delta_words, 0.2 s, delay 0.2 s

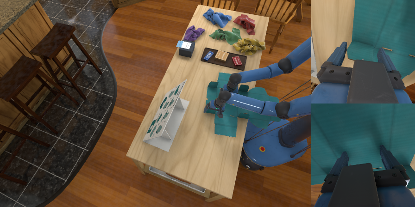R 446 1282 763, 0 100 0, -98 0 20, 90. L 312 1263 630, -17 98 3, 97 18 -19, 88. Base. Camera 1296, -6 87 49, 100 7 0

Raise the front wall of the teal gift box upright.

R right 2 down 11 near 1 cw 1 open 1 L right 17 up 21 near 3 tipright 3 B500500500
